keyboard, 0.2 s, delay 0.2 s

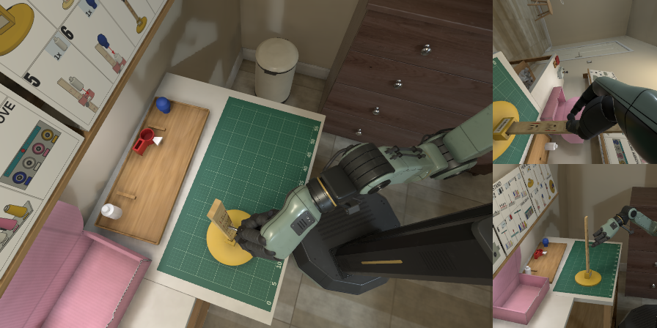R -9 571 68, -74 66 13, -39 -25 -89, 3, tips 20 41 149, 22 73 151, 8 53 78, -14 50 70. Base. Camera 810, -1 94 35, 100 1 0

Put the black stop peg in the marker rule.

> a3 w1 x3
